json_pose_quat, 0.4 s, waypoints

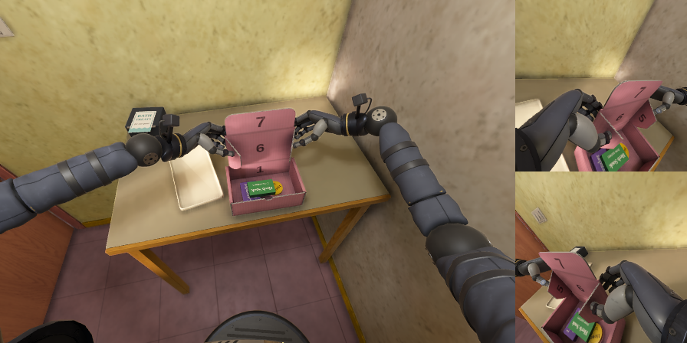R 610 -67 973, -35 77 -54, 90 43 2, 33, tips 15 23 124, 21 71 125, 4 70 125, -13 69 121, -28 71 109. L 569 105 973, 3 -84 -54, -100 -3 -1, 34, tips 14 -22 124, 21 -71 125, 4 -70 124, -12 -69 121, -28 -71 110. Base. Head 3 52. Camera 125 5 1442, 61 4 -79, 6 -100 0
{"right": {"position": [0.610, -0.067, 0.973], "rotation": [0.402, -0.466, -0.743, -0.263], "gripper": 0.033, "thumb": [0.015, 0.023, 0.124], "index": [0.021, 0.071, 0.125], "middle": [0.004, 0.070, 0.125], "ring": [-0.013, 0.069, 0.121], "little": [-0.028, 0.071, 0.109]}, "left": {"position": [0.569, 0.105, 0.973], "rotation": [0.331, 0.626, -0.614, 0.348], "gripper": 0.034, "thumb": [0.014, -0.022, 0.124], "index": [0.021, -0.071, 0.125], "middle": [0.004, -0.070, 0.124], "ring": [-0.012, -0.069, 0.121], "little": [-0.028, -0.071, 0.110]}, "base": [0.000, 0.000, 0.000], "head": [0.061, 0.916]}

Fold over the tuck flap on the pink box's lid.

{"right": {"position": [0.613, -0.090, 0.982], "rotation": [0.402, -0.466, -0.744, -0.260], "gripper": 0.032, "index": [0.021, 0.070, 0.125], "ring": [-0.013, 0.070, 0.122], "little": [-0.028, 0.073, 0.109]}, "left": {"position": [0.560, 0.126, 0.983], "rotation": [0.332, 0.626, -0.614, 0.348], "thumb": [0.015, -0.022, 0.124], "middle": [0.004, -0.071, 0.124], "ring": [-0.012, -0.070, 0.121], "little": [-0.027, -0.072, 0.109]}}
